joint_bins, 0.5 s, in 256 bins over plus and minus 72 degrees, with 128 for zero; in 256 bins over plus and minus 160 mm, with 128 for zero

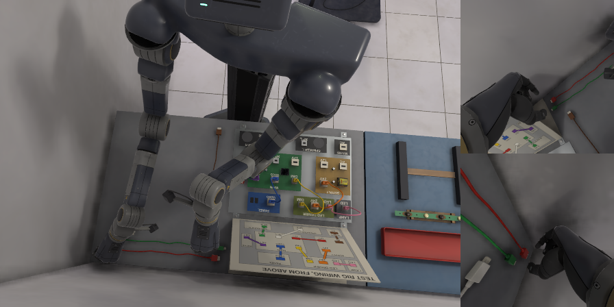R joints -5 34 -12 54 -32 -47 -3, 672 -205 43, 22 -60 -77, 94 33 0, 23, tips 15 21 124, 15 73 125, 6 44 74, -10 40 66, -22 39 59. L joints -29 30 5 108 -28 -106 22, 484 99 226, -2 6 -100, -97 -25 0, 23, tips 15 -20 125, 15 -73 125, 7 -43 74, -10 -40 66, -21 -39 59. Torso joints 649. Base. Camera 443 160 1206, -22 -9 -97, -42 91 1

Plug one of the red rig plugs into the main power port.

125 129 124 114 107 133 147 45 128 131 128 128 125 128 128 128 128 128 128 128 128 128 128 128 128 128 128 128 128 128 59 128 128 128 128 128 128 128 128 128 128 128 128 128 128 128 128 128 128 128
